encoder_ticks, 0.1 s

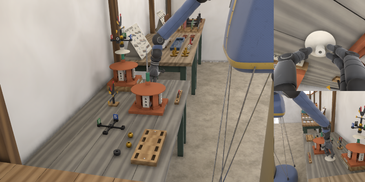R joints 73 73 -116 99 -36 -12 6, 619 -584 43, 22 6 -97, -26 97 0, 44, tips 0 -34 177, 15 32 178, -15 33 178. Torso joints 842. Base. Camera 326 1248 784, 19 -91 -38, -98 -18 -6
2882,2874,731,3172,1638,1907,2112,44,0,-34,177,15,32,178,-15,33,178,842,0,0,2048

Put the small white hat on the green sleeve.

2882,2875,732,3171,1638,1908,2111,36,0,-29,177,15,28,178,-15,28,178,842,0,0,2048
